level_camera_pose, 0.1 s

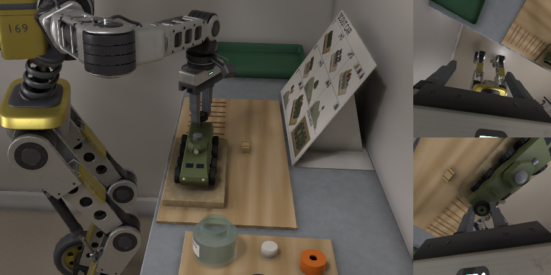R -6 544 1064, -1 100 0, -55 0 -83, 34. L -112 321 1489, 0 100 0, 16 0 -99, 110. Base. Camera 662, 1 50 87, 100 -1 0
R499636516499600500445500417034 L472580622500600500516500401110 B500500500

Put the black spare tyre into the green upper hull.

R499637516500600500445500417029
